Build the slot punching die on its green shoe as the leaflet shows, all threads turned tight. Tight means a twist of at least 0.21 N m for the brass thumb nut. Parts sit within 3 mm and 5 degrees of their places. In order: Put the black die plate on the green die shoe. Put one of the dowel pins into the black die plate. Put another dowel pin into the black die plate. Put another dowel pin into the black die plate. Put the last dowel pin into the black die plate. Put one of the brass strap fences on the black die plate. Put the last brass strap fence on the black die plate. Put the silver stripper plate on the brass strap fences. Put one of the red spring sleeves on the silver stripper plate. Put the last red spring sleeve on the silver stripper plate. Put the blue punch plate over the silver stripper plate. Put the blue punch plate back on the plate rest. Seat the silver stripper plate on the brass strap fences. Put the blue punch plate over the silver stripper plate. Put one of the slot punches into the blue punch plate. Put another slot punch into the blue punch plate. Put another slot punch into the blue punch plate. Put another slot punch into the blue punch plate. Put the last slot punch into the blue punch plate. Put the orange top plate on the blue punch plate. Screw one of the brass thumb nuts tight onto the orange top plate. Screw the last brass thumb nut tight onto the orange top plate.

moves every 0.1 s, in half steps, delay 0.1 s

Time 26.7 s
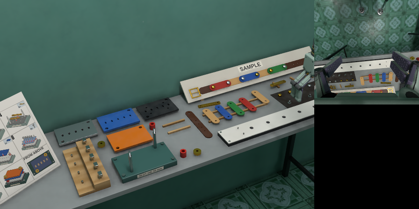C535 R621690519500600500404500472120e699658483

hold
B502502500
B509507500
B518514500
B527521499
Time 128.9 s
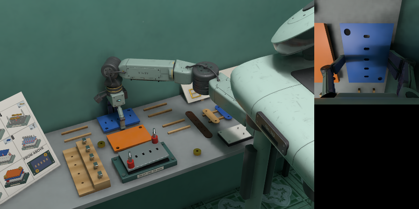C535 R450751580499600500461500592104e537689552

hold
hold
R499476498
R503450491
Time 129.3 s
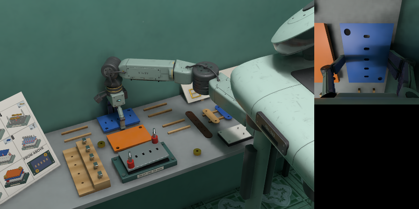C535 R450750579500600500461500592104e537689552

R512424467
R525414441
R537422421
R542430404
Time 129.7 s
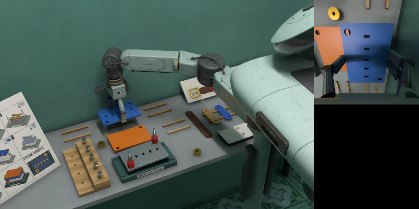C535 R455733568499600500461499592104e545679554

R544444397
R548450390e539472509
R550458387e535476505
R550464387
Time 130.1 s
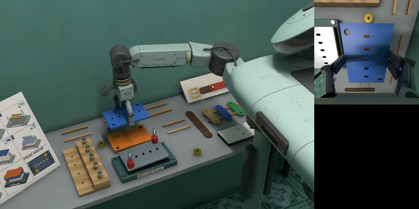C535 R465723545499600501461499592104e555672556

R550470387
R548478388
R543492400
R537504412
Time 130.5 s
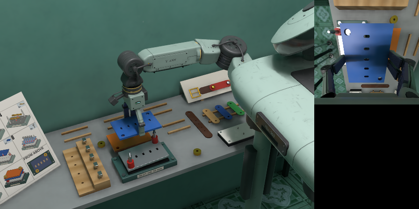C535 R475719522499600501461499592104e559667556

R524516444
R510524474
R504518492
hold
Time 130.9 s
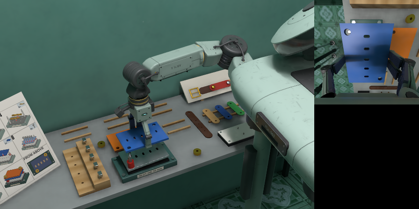C535 R478723514500600500461500592104e559667556

hold
hold
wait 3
R497504499
R497510499
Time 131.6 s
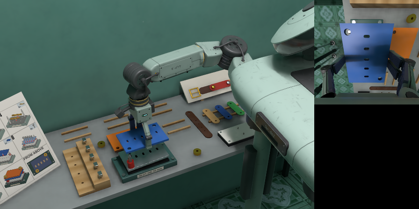C535 R478723514500600500461500592104e559668556

R499516498502500499500
R500518500
R500522500
R500524500
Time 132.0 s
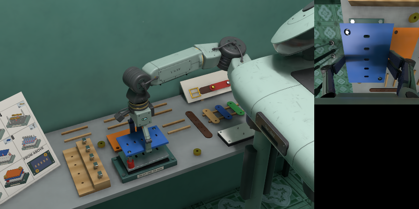C535 R478728514500600500461500592104e558669556

R502528499
R502534499
R500528500
R499516498
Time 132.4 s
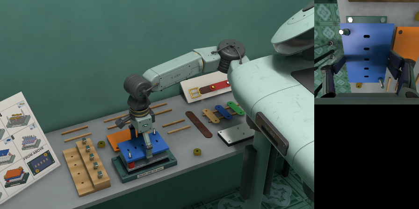C535 R478734514500600500461500592104e558672557

hold
hold
hold
R500502500
R500500500499500503510
